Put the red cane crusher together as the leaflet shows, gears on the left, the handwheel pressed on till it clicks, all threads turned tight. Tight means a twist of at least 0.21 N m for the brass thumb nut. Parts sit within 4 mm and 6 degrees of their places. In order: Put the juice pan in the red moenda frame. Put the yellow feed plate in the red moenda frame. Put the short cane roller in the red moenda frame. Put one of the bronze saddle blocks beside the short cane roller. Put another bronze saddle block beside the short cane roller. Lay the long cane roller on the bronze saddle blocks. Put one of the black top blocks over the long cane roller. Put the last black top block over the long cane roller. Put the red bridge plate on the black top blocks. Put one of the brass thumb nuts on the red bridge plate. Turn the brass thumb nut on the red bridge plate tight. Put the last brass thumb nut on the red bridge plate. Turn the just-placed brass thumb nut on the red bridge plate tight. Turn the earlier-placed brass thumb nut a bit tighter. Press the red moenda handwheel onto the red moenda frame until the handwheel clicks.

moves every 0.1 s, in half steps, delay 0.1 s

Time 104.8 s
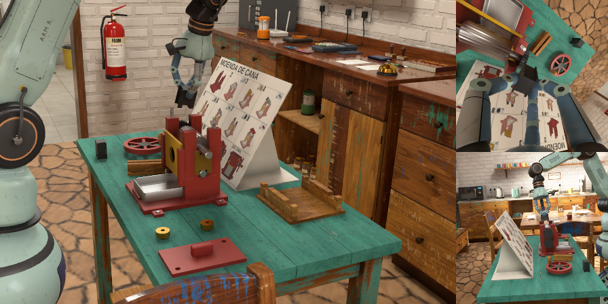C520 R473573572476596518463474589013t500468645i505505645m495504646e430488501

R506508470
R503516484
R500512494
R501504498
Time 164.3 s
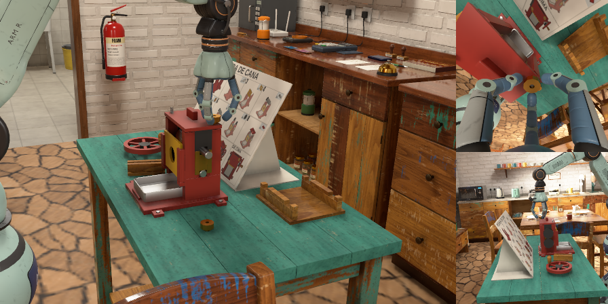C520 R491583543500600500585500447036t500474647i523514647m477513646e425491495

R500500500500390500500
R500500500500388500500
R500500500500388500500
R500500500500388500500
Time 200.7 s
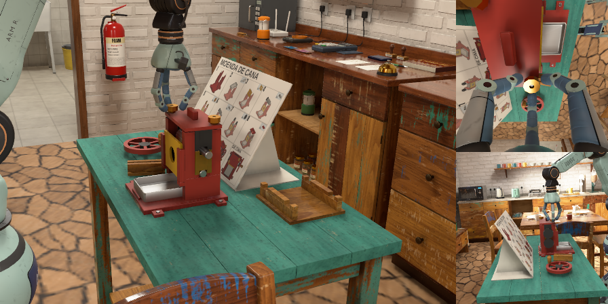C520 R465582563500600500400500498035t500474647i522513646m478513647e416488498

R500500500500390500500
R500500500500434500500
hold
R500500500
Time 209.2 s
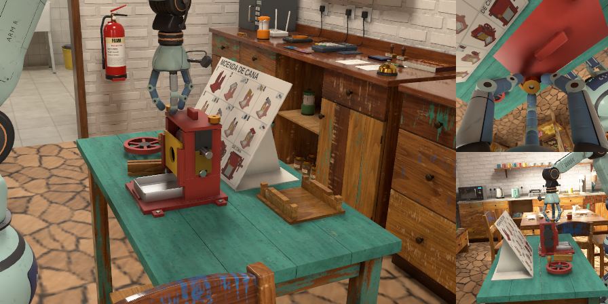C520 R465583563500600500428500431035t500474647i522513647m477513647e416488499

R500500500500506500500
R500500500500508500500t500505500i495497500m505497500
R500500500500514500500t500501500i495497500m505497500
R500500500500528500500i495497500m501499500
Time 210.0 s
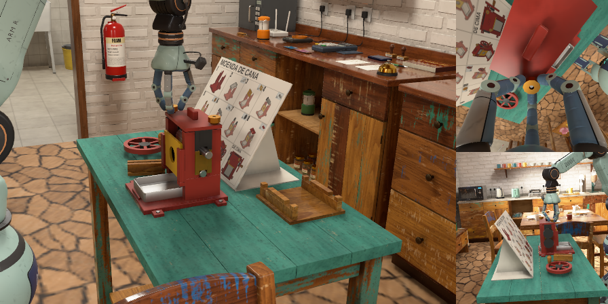C520 R465583563500600500406500465024t500480646i518509647m483511647e416488499

R500498500500614500500i489497496m509493495
R500498500500614500500t500508497i488497495m510492494
R500498500500614500500m511491494
R500498500500614500500
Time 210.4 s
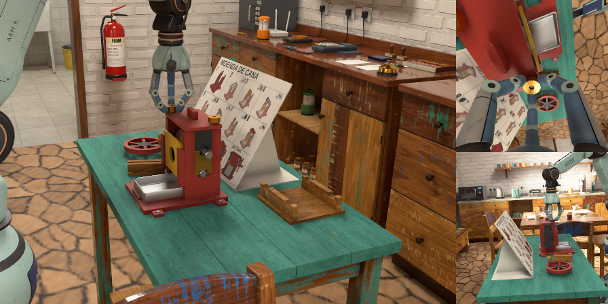C520 R464583563500600500418500557023t500480646i517509646m483511647e416488499

R500498500500616500500
R502498501500616500500
R502498501500614500500
R502498501500614500500
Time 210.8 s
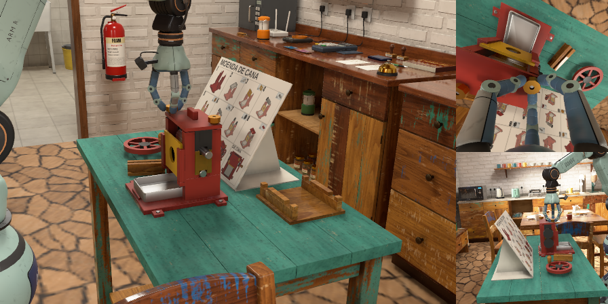C520 R464583563500600500492500600023t500480646i517509646m483511647e416489499

R502498501500614500500i487497495
R501498498500614500500
R501498498500616500500
R501498498500616500500
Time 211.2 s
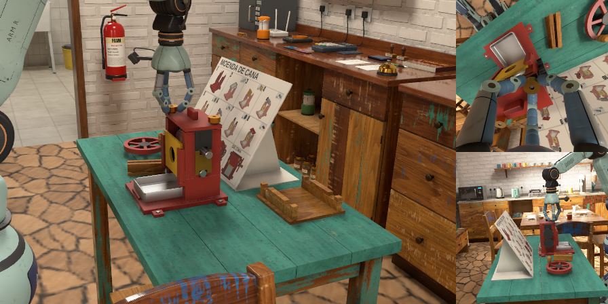C520 R464583564499600500571501571023t500481646i517509647m483511647e416489499

R501498498501614498500
R501498498501614498500
R501498498500616500500
R501498498500616500500
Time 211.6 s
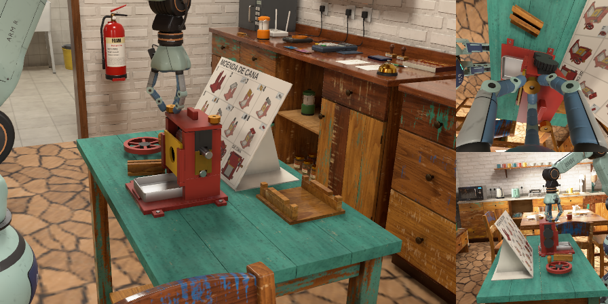C520 R464583564500600500600500502023t500481646i517509647m483511647e416488499

R501498498500616500500i487498494m511490494
R499496497500616500500
R499496497500614500500
R499498497500614500500
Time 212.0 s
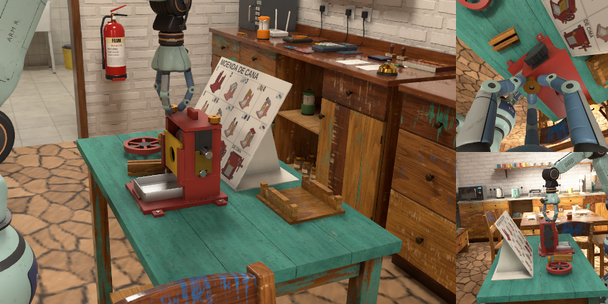C520 R465583564500600500556500417023t500480646i517510646m482510647e416489499

R499496497500612500500
R498496499500616500500
R498496499500608500500
R498496499500566500500
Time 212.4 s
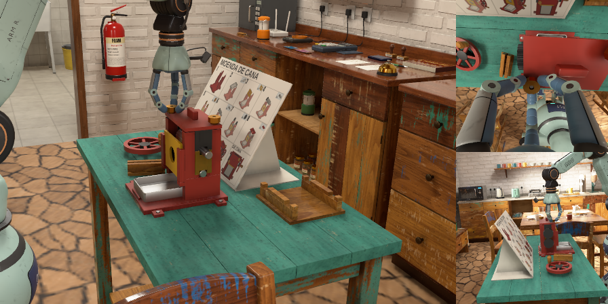C520 R465583564500600500485500401023t500480646i516510646m482510647e416489499

R498496499500524500500
hold
hold
R497496501500482500500t500506498i491498496m509494495
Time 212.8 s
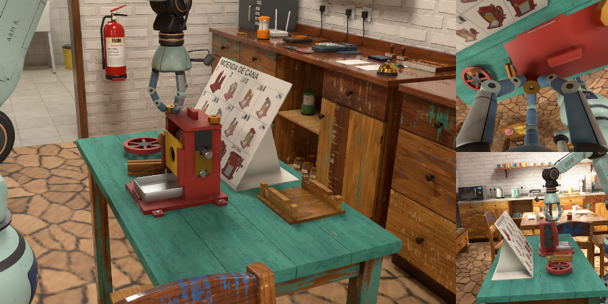C520 R465583563500600500456500410023t500480646i516510646m482510647e416488499

R497496501500460500500t500502500i497499499m503498499
R498496499500428500500t500499500i501500500m499501500
R498496499500398500500t500497500i503501500m498502500
R498496499500384500500t500495499i504502499m496503499
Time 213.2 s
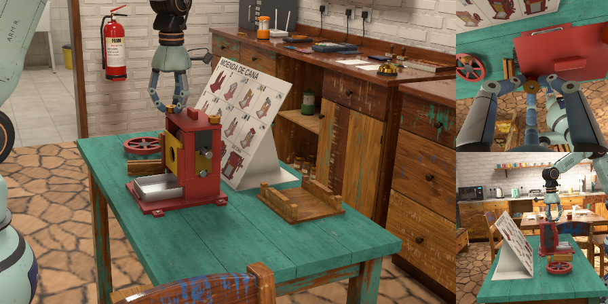C520 R465583563500600500484500401025t500479647i517511647m481510647e416488499

R498498499500382500500t500495499i505502499
R500500500500384500500t500497500i504502500
R500502500500384500500i502501501m499501500
R500502500500386500500
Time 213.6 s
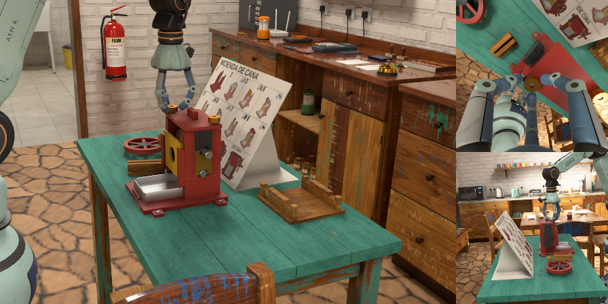C520 R464582563500600500567500426035t500474646i522513646m477513646e416488498

R500500500500384500500
R500500500500382500500
R500500500500384500500
R500500500500386500500
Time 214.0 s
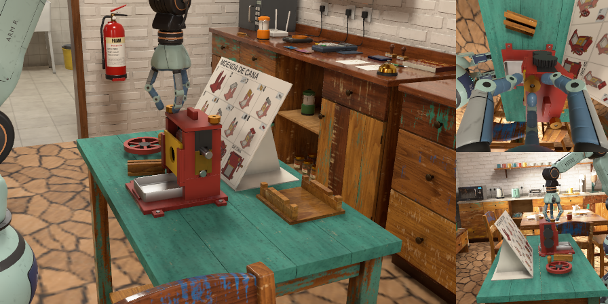C520 R464583563500600500600500505036t500474647i522513647m477513646e416488498

R500500500500384500500
R500500500500384500500
R500500500500382500500
R500500500500384500500
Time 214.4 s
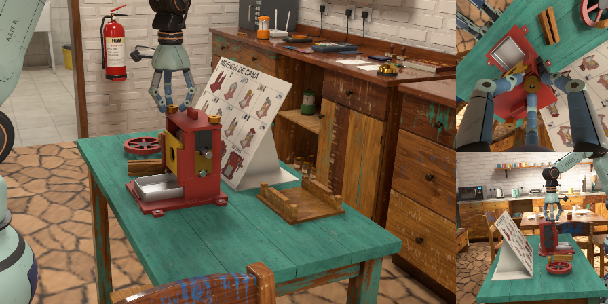C520 R464583563500600500559500581036t500474647i522513647m477513646e416488498

R500500500500382500500
R500500500500384500500
R500500500498384499500
R500500500498386499500
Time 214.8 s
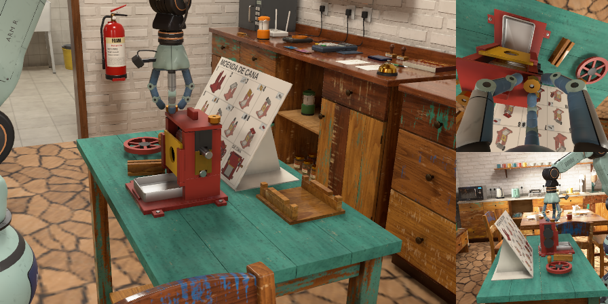C520 R464583563499600500464500593036t500474647i522513647m477513646e416488499

R500500500500386500500
R500500500500384500500
R500500500500382500500
R500500500500384500500
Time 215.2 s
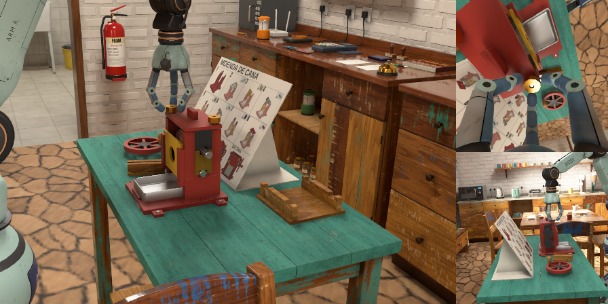C520 R464583563500600499405500532036t500474647i522513647m477513646e416488499

R500500500500382500500
R500500500500382500500
R500500500500392500500
R500500500502432501500
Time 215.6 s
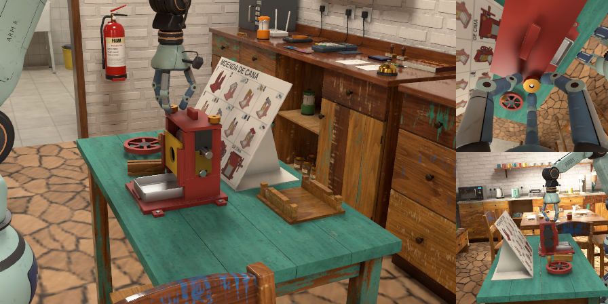C520 R464583564500600499416500446036t500474647i522513647m477513646e416488499

R500500500502478501500
hold
hold
Rt500505500i495497500m504498500
hold
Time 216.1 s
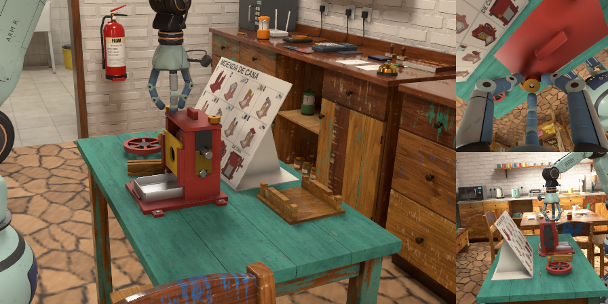C520 R464583564500600500428500431036t500474647i522513647m477513646e416488498

Rt500505500i495497500m504498500
Rt500505500i495497500m504498500
Rt500501500i499499500m504498500
Rt500502499i498499499m501500500
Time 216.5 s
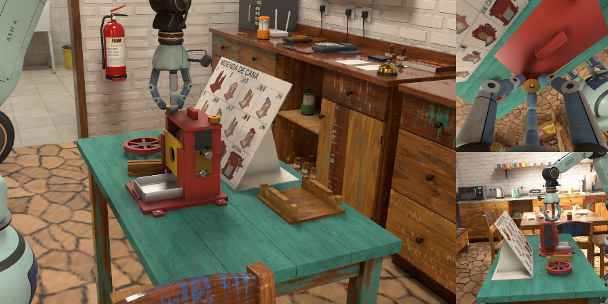C520 R465583564500600500427500431026t500478647i518511648m482511647e416488498

Rt500509496i489493494m509494495
Rt500517492i480488488m518490489
hold
Rt500515493m517491491
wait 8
R498498499500508500500
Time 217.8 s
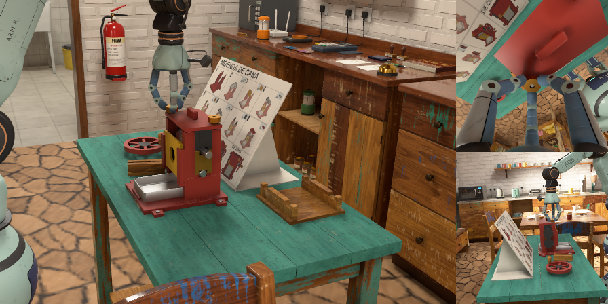C520 R465583564500600500427500431023t500480646i517510646m483510646e416488498

R500498500500522500500
R500498500500548500500
R500498500500572500500
R500498500500582500500
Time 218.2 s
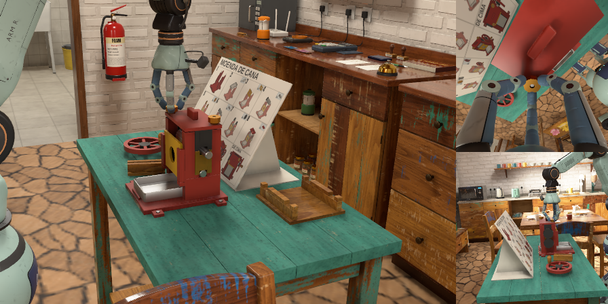C520 R465583564500600500409500460023t500480646i517510646m483510646e416488498

R500498500500586500500t500516493i480488489m517490491
R500498500500584500500t500518491i477487486m520489488
R500498500500586500500t500520490i475486484m522487486
R498498499500586500500i474485483m523487485
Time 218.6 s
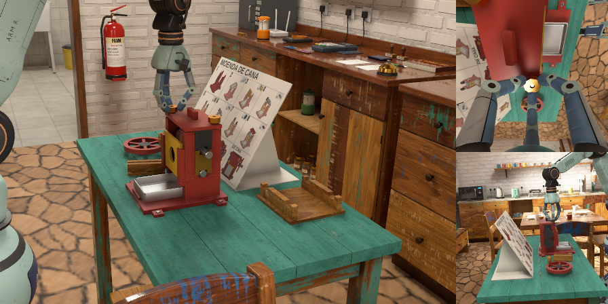C520 R465583564500600500403500524022t500481646i517510646m484510646e416488499

R498498499500586500500
R500498500500586500500
R500498500500586500500
R500498500500584500500
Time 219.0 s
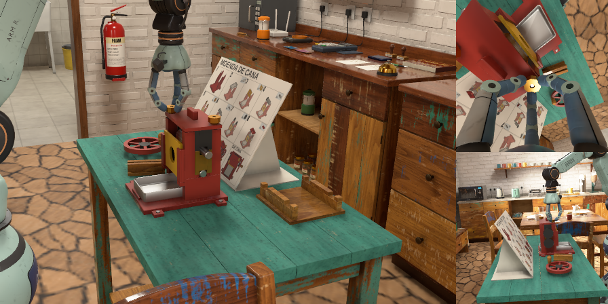C520 R465583564500600500431500572022t500481646i516510646m483509646e416488499

R500498500502586501500
R500498500502586501500
R499498502500584500500
R499498502500584500500
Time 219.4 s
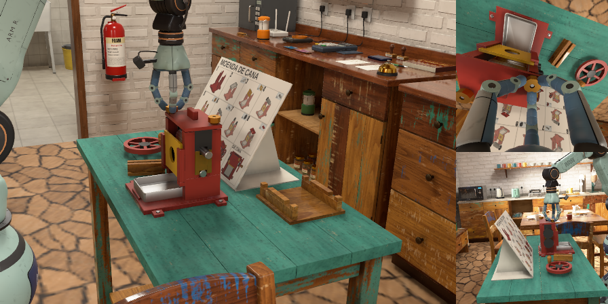C520 R465583564500600500497500600022t500481646i516510646m483509646e416488499

R500498500500586500500
R500498500500584500500
R499498502502584501500
R500498500502586501500t500518491i478486486m521490488
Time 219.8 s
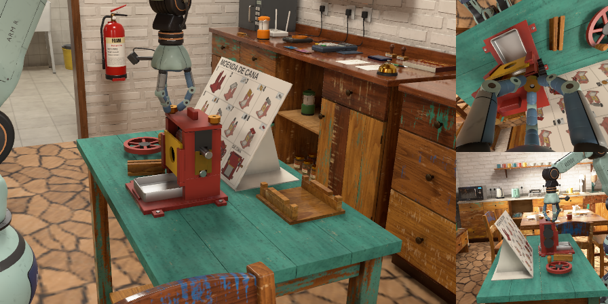C520 R465583563500600500550500586022t500481646i516510646m483509646e416489499

R500498500500586500500t500519490i476485484m523489487
R499498502500584500500t500518491i477486486m521490488
R499498502500586500500t500514493i481489489m516491491
R500498500500586500500t500516492i478489487m518489489
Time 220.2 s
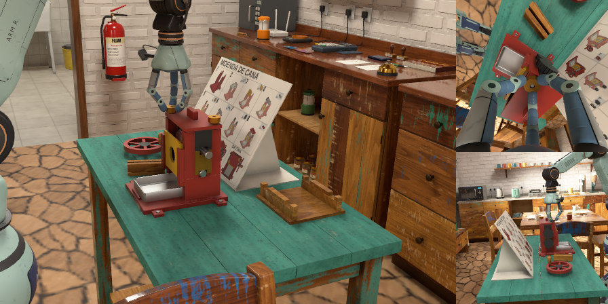C520 R464583564500600500596500530022t500481646i518507646m485512646e416488499

R500498500500584500500t500518491i475490485m519485487
R500498500500586500500i474492485m518483487
R500498500500584500500i473493485m518482487
R501498498500586500500t501518491i472493485m519481486
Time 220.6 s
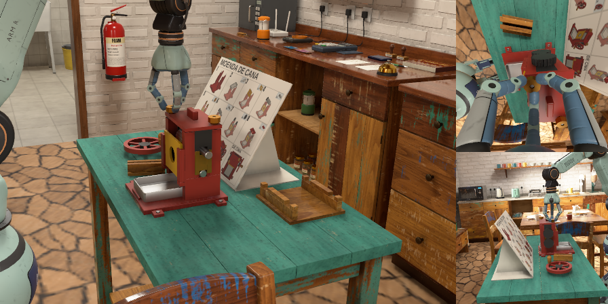C520 R464583564499600500594501467021t500481646i518505646m486513646e416489499

R501498498500586500500t501519490i471493484m519480485
R501498498501586498500t501519490i471494484m519479485
R499498497501584498500
R498498499500586500500t501519490i470495484m518478485
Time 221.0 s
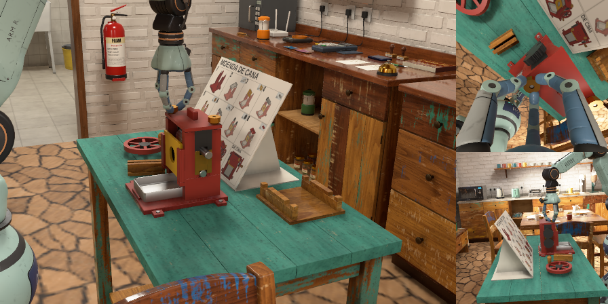C520 R465583564500600500555500416021t500482646i518505646m486513645e416488498

R498498499500586500500
R498498499500588500500t501519490i469497484m517476485
R498498499500582500500t501519491i469499484m517475485
R498498499500564500500
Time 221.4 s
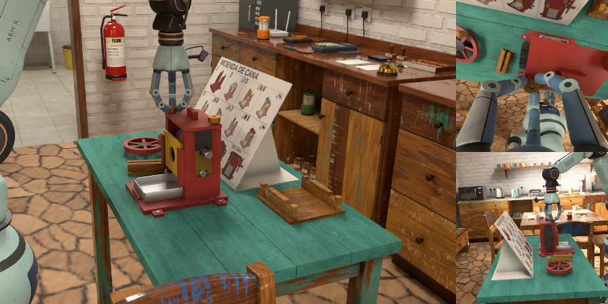C520 R465583564500600500495500400021t500482646i518503646m487515645e416488499

R496498499500542500500t501519491i468501484m515472485
R496498499500532500500
R500500500500488500500t501519490i467503483m514470484
hold
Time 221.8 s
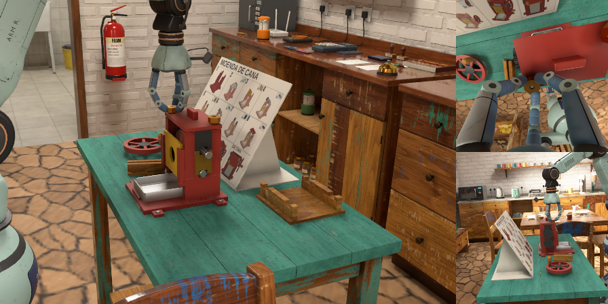C520 R465583564500600500475500403021t500482646i517503646m486515646e416488498

Rt501519490i468503483m515470483
Rt501519490i468503484m516470483
Rt501519490
Rt501510496i485497493m512487493
Rt500499500i500499500m501500500
Rt500498500i502501500m499501500
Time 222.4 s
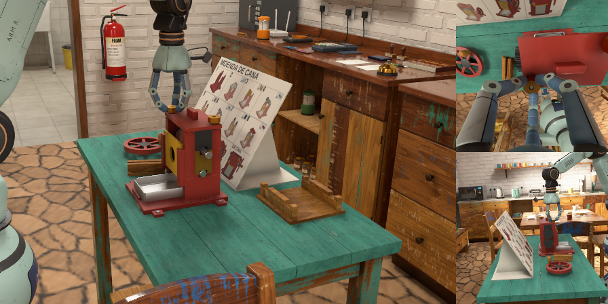C520 R465583564500600500485500401021t500482646i516505646m484514646e416489499

Rt500496500i502503500m496501500
R498500499t500493500i506507500m492502500
Rt500493500i507509500m492501500
Ri505508500m496499500
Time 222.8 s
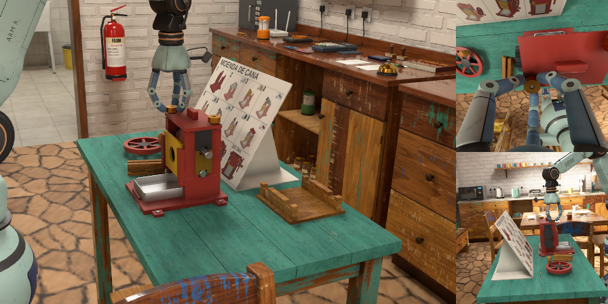C520 R465583564500600500484500401034t500475646i522509646m479516646e416488498

Ri503506500
hold
Rm500499500
R502490501500496500500
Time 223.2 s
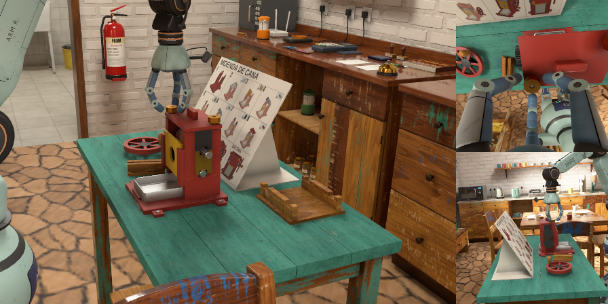C520 R465583564500600500484500401040t500472646i525515646m476515646e416488498

R503472499500486500500
R506466496500470500500i500499500
R511474491500450500500i499498500
R515482486500436500500
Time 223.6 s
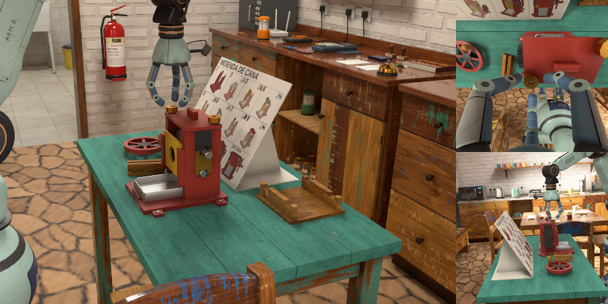C520 R465578563500600500496500400041t500472646i525516646m476514646e415488497

R518488485498432499500
R520490484498430499500
R522492484500432500500
R522494484500432500500
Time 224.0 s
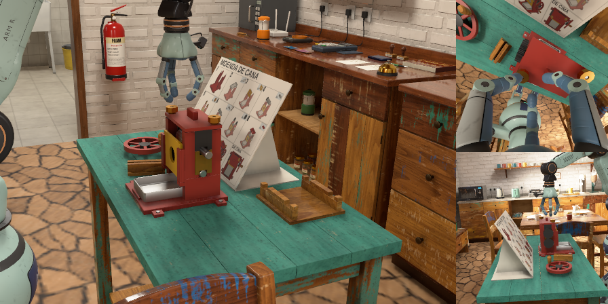C520 R469575560500600500545500411040t500472646i524514646m476514646e416487496

R523494482498430499500
R521494482498430499500
R521496482500432500500
R523498482500430500500
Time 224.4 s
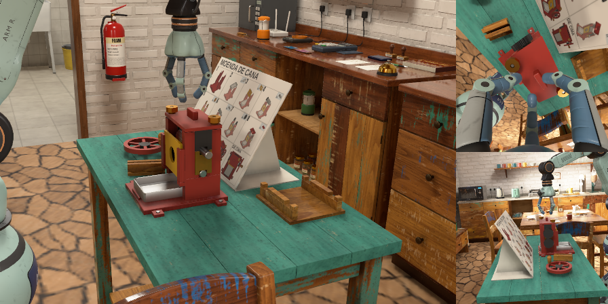C520 R475574556500600500588500452040t500472646i524514646m476514646e417488495

R523498482500430500500
R523500482498430499500
R522502484498430499500
R522504484500430500500
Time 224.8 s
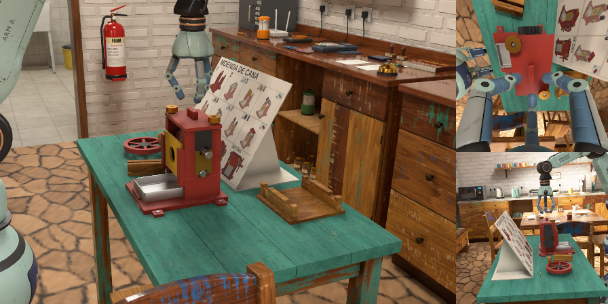C520 R479573552500600500600500496040t500472646i524514646m476514646e418488494

R520506484500432500500
R521508482498430499500
R521508482498430499500
R523508482500430500500
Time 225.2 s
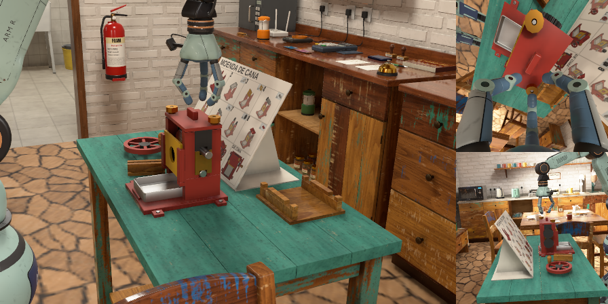C520 R484575548500600500584500554040t500472646i524514646m476514646e420489494

R520508484500434500500
R518510485498436499500
R516510489498442499500
R513510492500452500500
